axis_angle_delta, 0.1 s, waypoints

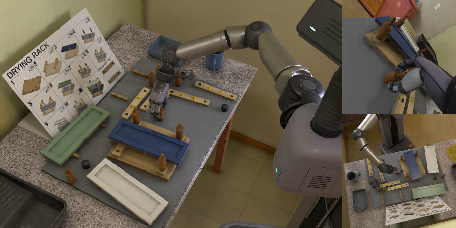R 479 -302 57, 0 0 -100, 37 93 0, 37, tips 12 15 104, 20 64 106, 5 64 105, -8 34 55. Base. Camera 345 574 1055, 7 -65 -75, -99 -12 1

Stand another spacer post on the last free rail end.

position: 0.0 0.0 0.1; rotation: 0.61 -0.15 -0.78 0.4; gripper: 2.6; thumb: 0.0 0.5 0.0; index: 0.0 -0.7 0.0; middle: 0.0 -0.4 0.0; ring: 0.0 0.0 0.0
base: 0.0 0.0 0.0
